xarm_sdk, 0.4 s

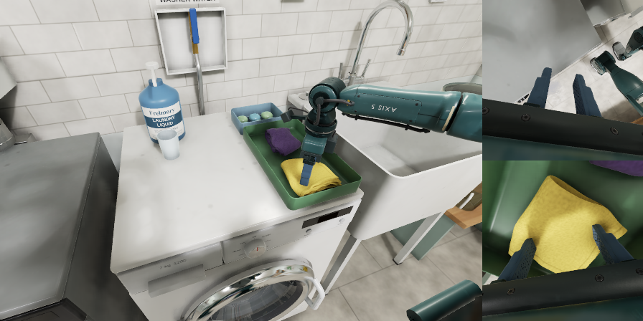R 475 -354 879, 0 1 -100, 70 -71 0, 82. L 395 324 993, 11 -13 -99, -75 -66 0, 32. Base. Head -20 39. Camera 109 -29 1281, 73 -27 -63, -34 -94 0
right.set_servo_cartesian([475.0, -354.1, 879.1, -179.7, -0.2, 44.7])
right.set_gripper_position(635)
left.set_servo_cartesian([395.0, 324.3, 993.5, -179.9, -9.8, -49.0])
left.set_gripper_position(249)
base.move(0.0, 0.0, 0.0)
head.move(-20.2, 39.1)

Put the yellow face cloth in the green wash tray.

right.set_servo_cartesian([474.8, -355.1, 880.1, -179.5, 0.0, 44.6])
right.set_gripper_position(664)
left.set_servo_cartesian([395.8, 324.1, 993.6, -179.9, -9.8, -49.0])
base.move(-0.1, 0.2, 0.0)
